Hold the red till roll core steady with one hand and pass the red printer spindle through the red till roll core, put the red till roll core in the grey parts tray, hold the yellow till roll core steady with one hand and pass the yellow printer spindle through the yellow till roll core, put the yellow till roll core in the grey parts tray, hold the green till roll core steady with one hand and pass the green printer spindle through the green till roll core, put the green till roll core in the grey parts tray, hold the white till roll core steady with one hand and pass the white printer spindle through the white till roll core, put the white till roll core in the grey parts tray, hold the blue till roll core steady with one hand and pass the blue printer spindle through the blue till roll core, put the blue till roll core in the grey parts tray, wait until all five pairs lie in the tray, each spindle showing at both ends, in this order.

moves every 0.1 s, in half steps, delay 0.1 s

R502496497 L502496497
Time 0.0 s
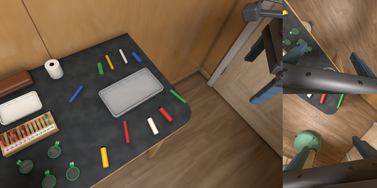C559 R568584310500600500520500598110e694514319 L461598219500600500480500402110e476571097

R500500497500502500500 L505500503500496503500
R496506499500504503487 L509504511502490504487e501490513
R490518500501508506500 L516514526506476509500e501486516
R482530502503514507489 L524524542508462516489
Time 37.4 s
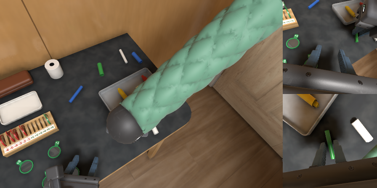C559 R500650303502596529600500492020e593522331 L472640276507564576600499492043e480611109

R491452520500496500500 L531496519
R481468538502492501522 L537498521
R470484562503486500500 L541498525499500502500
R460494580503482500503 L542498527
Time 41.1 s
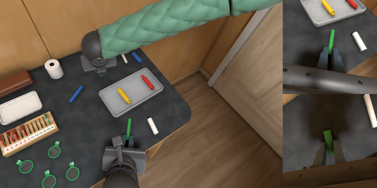C559 R470651363490594533596500529016e587537335 L499651295505564577600500493010e484617127

hold
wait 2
R502486497 L503488500
R502474497 L503474500
R502454497 L502454497
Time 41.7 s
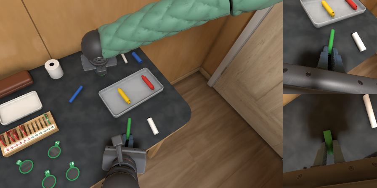C559 R470650363490594533596500529016e588537335 L499649296505564577600500493010e484617127

R506440495500496500500 L502440497500504500500e495470511
R512436486501486498500 L502438497500514500500e494464513
R519446479502476494500 L504442498500528500500
R530464472504462491500 L503460500500542500500
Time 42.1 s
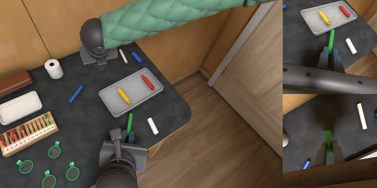C559 R472639361489594533593499536016e593533336 L500638295511564576599501486010e483610128

R535480464505452489500 L503480500500554500500
R544492455507442490500 L504490498501564498500e530564551
R550494447509436491500 L505494496501570498500e538566571
R557496440510432490500 L505498496501570498500
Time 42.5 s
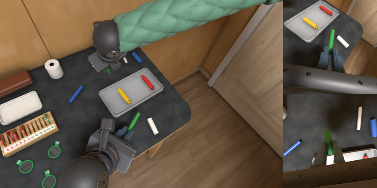C559 R479636353483593532573490567016e604532338 L500634295540564565585500447010e485613133

R561496438513430489500 L502496501502566501500
R561494438515428493500 L494496505502554501500
R562496436513426495500 L489496509499540502500
R561496438515430496500 L484498513499522502500
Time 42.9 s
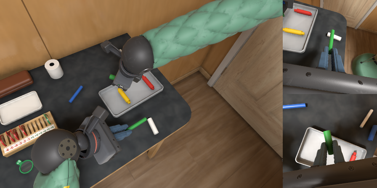C559 R492636340472591529528479594016e621536343 L499634296565563542554500416010e491616149

R561496438516432499500e575562522 L477496518499510502500
R555496446513440499500 L476498517
R542498461507456500500 L485496514
R535498468507466500500 L486498510502500501500
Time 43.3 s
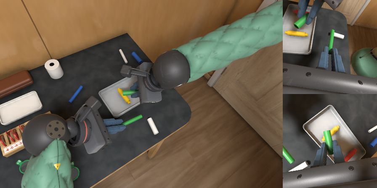C559 R504636328461589522483469594016e641549348 L494634300568564536548499412010e495612159

R534496473507472500500e540568509 L486496510
R533496474506474502500e540566506 L489496509
R529496476503480502500e526538501 L493496507
R523494482503486502500e516506499 L495496504
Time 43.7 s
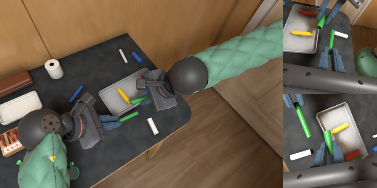C559 R510636323455588517465465587016e652564350 L491634303568564536547500412010e496610163

R518496481503486500500e510498500 L493496503
R517498483503488500500e506494499 L495498504
R516498484502492501500e506496499 L495498504
R515496489e501496498 L498496503
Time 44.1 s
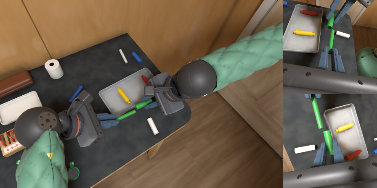C559 R513636319454587515457463582016e655559349 L490634304568564536547500412010e497609165

R509494494500498500500e500512503
Re497522505 L501496498
L500498497
R501496498
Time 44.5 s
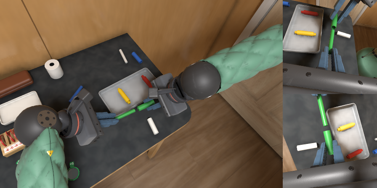C559 R514636319453587514456463582016e657555348 L489634305567564536547500412010e498609166

hold
L504496498
L507496500
L513496502
L517496504501502498500
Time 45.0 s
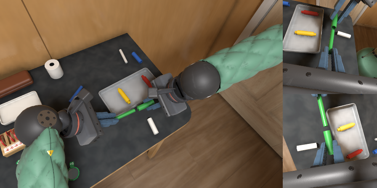C559 R514636319453587514456463582016e657556348 L490634305567564537548500412010e498609166

L517496504
L518496506500500500500
L520496507
L523496509
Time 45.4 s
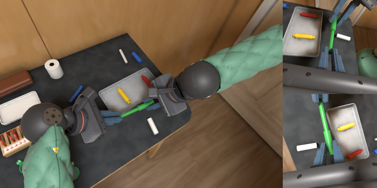C559 R514636319453587514456463582016e656556348 L493634307568564536547500412010e499609167

L529496511
L534496514
L537496517
L536496515
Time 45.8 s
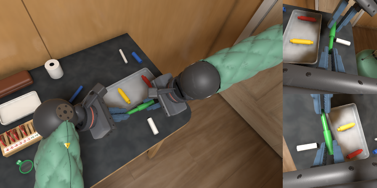C559 R514636319453587514456463582016e657556348 L498634310568564536547500412010e500610169

L532496513
L527496510
L520496507
L514496505
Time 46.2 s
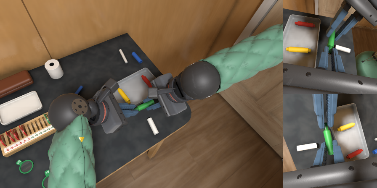C559 R514636319453587514456463582016e656556348 L505634313568564536547500412010e501610171

hold
hold
L502496497500500500514
L502496497500500500512
hold
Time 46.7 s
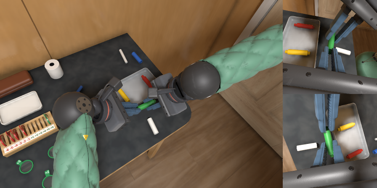C559 R514636319453587515456463582016e656556348 L506634314568564536547500412010e502610171

hold
hold
R502496497497500500500 L499496494
R502496497496500499500 L493496493
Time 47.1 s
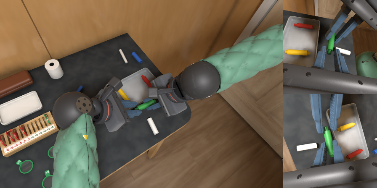C559 R514636319453587514456463582016e656556348 L506634314568564536547500412022e502610172

R501496498486500492500 L484496488
R502496501468500482500 L477496484500498500510
R503498502459504478500 L480498483500492500500
R502498504461510479500 L494498488500484500522
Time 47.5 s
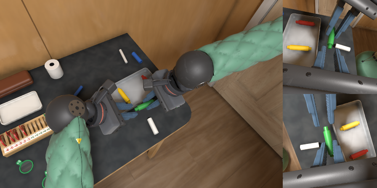C559 R514636319461592500454481587016e656558349 L502634312568564537548500412024e501610170

R502498504472516485500e488622514 L501496491500478500500
R519542501484520484500 L509494494502480501500
R507500510497524500500e497520500 L509496494502480501500
R498476516503524507500 L511498495500482500500
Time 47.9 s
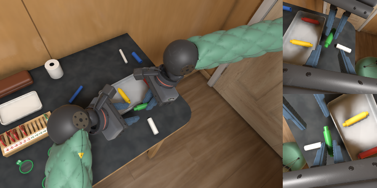C559 R515642320471595487465503594016e654575351 L503634311561564546560500420044e497612162

R498470516502524504500 L510492493501480498500
R501506520500542500500 L515496496500470500500
R496510537502564501500 L518500498500458500500
R496514544502578501500e488734496 L525498496500450500500
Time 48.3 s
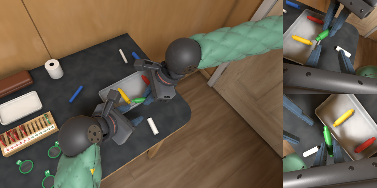C559 R512638325466594497491500600016e655570350 L505635310551564557575500434044e493614155

R498512545502582501500e477720494 L525496493500448500500
R502514553500592500500e466680488 L525494493500448500500
R498506548502584501500e456608489 L523494492500450500500
R498504538503572500500e455580490 L525494489500450500500
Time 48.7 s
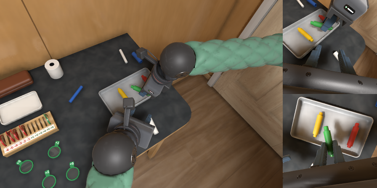C559 R511641335470594516549501587016e652600350 L510635310526564572594500466044e487609144

R500504532503560500500e459556493 L524496490500450500500e497472505
R499508526502544501500e466542493 L525500493500450500500
R499516522502530501500 L527506492498448499500
R501520513502516501500 L525510493500450500500
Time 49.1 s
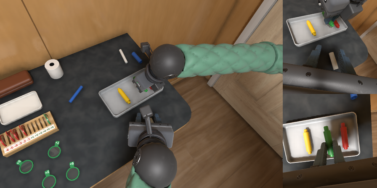C559 R510643342478594527579500561016e645610349 L515635308498564577600500503044e485601143

R501524506 L523518492500452500500
R503522500 L520522492500460500500
R502514497 L517524493500470500500
R502508497 L512520494500480500500
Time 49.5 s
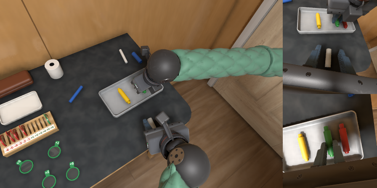C559 R510649343480594529582500558016e645613348 L519639307474564572594500534044e489608148

R501504498500500500515 L509512494500490500500
R501500498500500500506 L505504496
hold
hold
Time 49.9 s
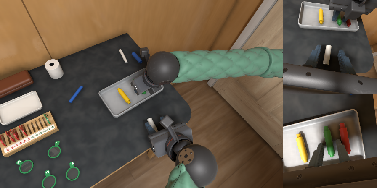C559 R510650343480594529582500558028e645613348 L520642306469564570592500540044e491612150

hold
R503496500
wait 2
R502488497
R502478497
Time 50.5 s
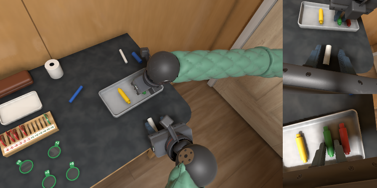C559 R510650343480594529582500558022e645613348 L520642306469564570592500540044e491612150

R501464498
R500454503498502499507
R494460515495504497500
R488472531492506494520
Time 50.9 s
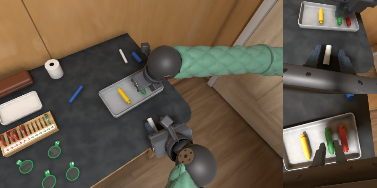C559 R510644344480594528582500557022e644612348 L520642306469564570592500540044e491612150

R479488551487512491500
R470498567484516488500
R463504579481516489500
R459504589481518489500
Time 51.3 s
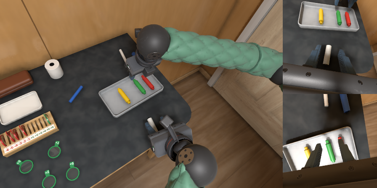C559 R505641354488597521586500551042e634619347 L520642306469564570592500540044e491612150

R464506578484514491500
R472504564489510495503
R482502543495506497500
R491498526498504499500 L504496498
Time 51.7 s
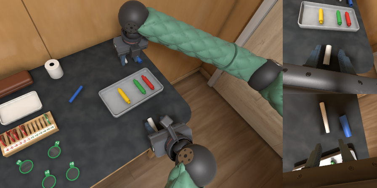C559 R497644371496600508591500542042e619624344 L520642306470564570592500540044e491612150

R496498509
hold
L501496498
hold
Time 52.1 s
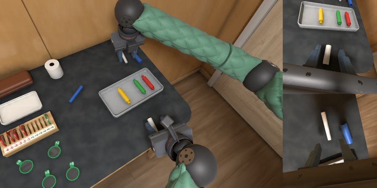C559 R496644375497600507591500540045e616624343 L521642306469564570592500540044e491612150

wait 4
R503494500
hold
hold
hold
R502502497500500500490 L500502497500500500494
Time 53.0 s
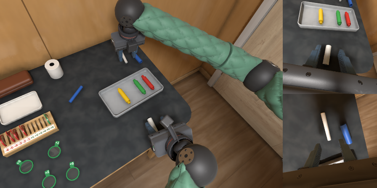C559 R496644375497600508591500540045e616624343 L520642306470564570592500540044e491612150

R502508497502500501478 L500508497500498500485
R501518498 L500518497
R501526498500500500480 L500526497500500500485
R501528496 L500528497e505514503
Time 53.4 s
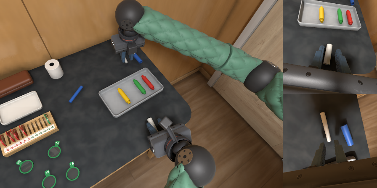C559 R496647375497600508591500540022e617625343 L520645306469564570591500541028e491614150

R501520496 L502522497
R501512498 L502512497
R503504500 L502504497
hold
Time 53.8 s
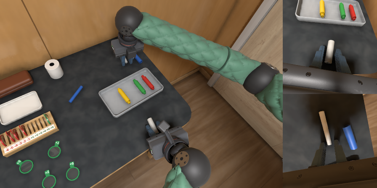C559 R495652375497600508591500540022e617627343 L520650306469564570591500540028e491616150

hold
R502496497502500501478 L501498498502500501472
hold
hold
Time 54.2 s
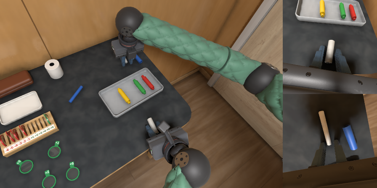C559 R496652375496600509591500541022e618627343 L520651306469564570591500540028e491616150

R501494498
hold
hold
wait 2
R501486498 L501486498
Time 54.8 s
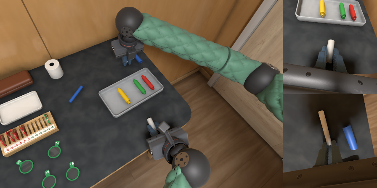C559 R496652375496600509591500541010e618627343 L520651306469564570591500540016e491616150

R502472497 L501472498
R502452497500498500500 L501452498
R503436495500494500500e483470507 L501438498499504502500
R507434490501484498500e491454513 L496438502499510502500
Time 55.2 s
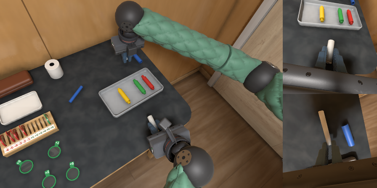C559 R495646374496600508591500542010e617626343 L520644306469564571592500540016e491614150

R510440485503472495500e493464510 L489448505500518500500
R513464475503456492500e497482505 L481468509501530498500
R514482466507442490500 L475486514500540500500
R519492462510432490500 L470494518500546500500
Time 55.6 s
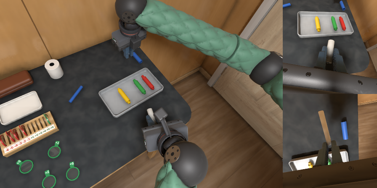C559 R497636371498599510577495564010e618617346 L517635308481564574597501524016e488606148

R523494457511428491500 L467496518500548500500
R527496455512426494500 L466494517501548498500
R527496455512428494500 L468496517501548498500
R526494457512432496500 L468496517500546500500
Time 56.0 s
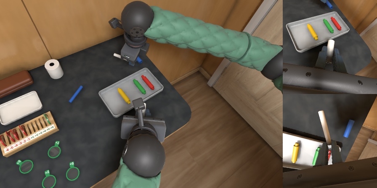C559 R502636362497598518534484593010e626611348 L510635313508565576599500489016e486599145

R524496456514430498500 L467496518502548501500
R527496455514426500500 L467496518503548500500
R529496452513424502500 L466498517503550500500
R530494455512428504500 L470496518500548500500
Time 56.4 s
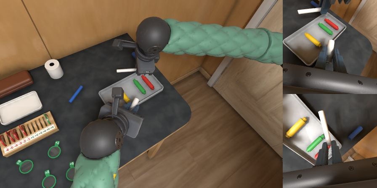C559 R507636353486596525481473594010e638603350 L502635317534564569589500455016e490606151

R530494458511432505500 L471496516500544500500
R528496461510442507500 L472496515502538501500
R523496467505458506500 L476496510500528503500
R516494477502474504500 L484496506500516503500
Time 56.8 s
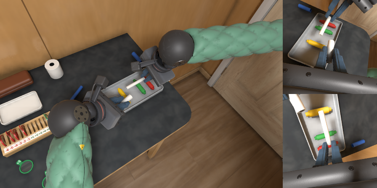C559 R513636344472593523443464574010e652585351 L495635321554564555572500430016e498609166

R510494485500488503500 L490496503502508501500
L494498501500502500500
R502496497500500500500
hold
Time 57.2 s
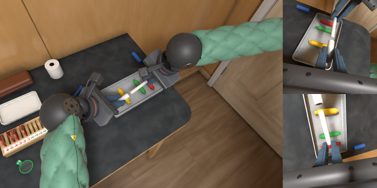C559 R514636342469593521437463569010e656577350 L493635322557564552568500426016e501607172

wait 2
R502496497 L502496497
L502496497
R501496496
L503496495
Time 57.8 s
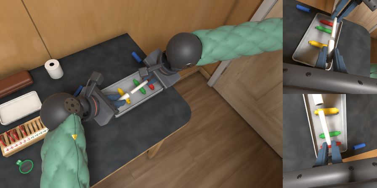C559 R515636342469593521437463569010e657577350 L493635322556564552568500427016e501607172

hold
R501496498
L501496498
hold
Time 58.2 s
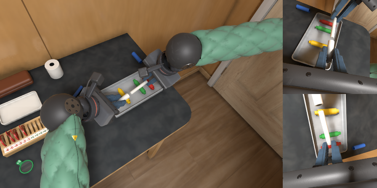C559 R514636342469593521437463569010e656577350 L493635322556564552568500427016e501607172

R501498496
R497500493
R493498490
R489498487
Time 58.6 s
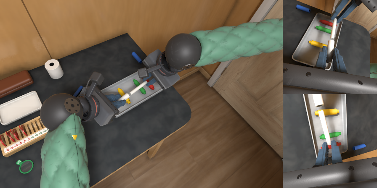C559 R514636341469593521437463569010e656578351 L493635322556564552568500427016e501607172

R489496485
R489496485 L502496497
R487496484
R484494481
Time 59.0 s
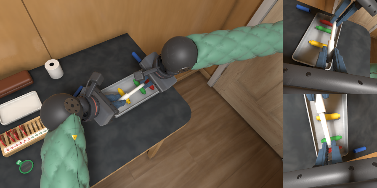C559 R511637339469593521437463569010e653584351 L493635322557564552568500426016e501607172

R479496478
R474496474
R472496470
R472496470
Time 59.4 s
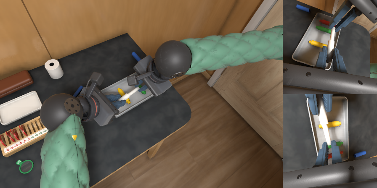C559 R507636335469593521437463569010e646594351 L493635322556564552568500427016e501607172

R475498473
R479496478
R487496484
R494496491
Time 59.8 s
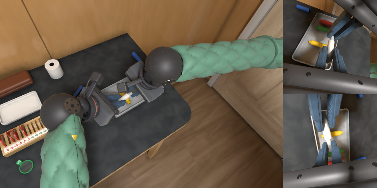C559 R501637329469593521437463569010e638604350 L493635322556564552568500427016e501607172

R499496494
hold
hold
R501496498499500502514
R501496498499500502512
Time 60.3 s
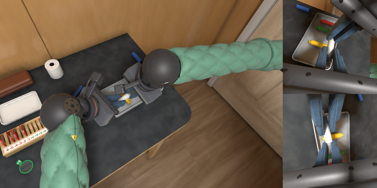C559 R500637328469593521437463569010e637605350 L493635322556564552568500426016e501607172

hold
hold
hold
R504496501
